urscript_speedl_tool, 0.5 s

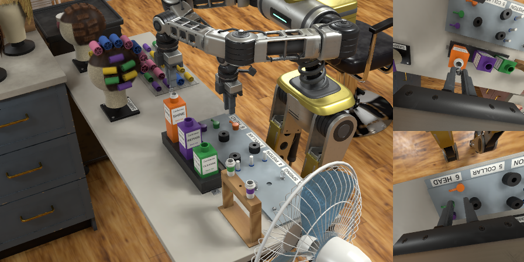R 42 1102 1726, 0 100 0, 43 0 -90, 25. L -144 938 1646, 0 100 0, 44 0 -90, 15. Base. Camera 1979, -4 57 82, 100 7 0

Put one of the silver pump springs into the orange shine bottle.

speedl(in_tool([0.000, 0.000, 0.000, 0.00, 0.00, 0.00]), a=5) # right
rq_move(198) # right
speedl(in_tool([-0.001, -0.002, 0.011, -0.03, 0.44, 0.02]), a=5) # left
rq_move(230) # left
set_base([0.000, 0.000, 0.000])
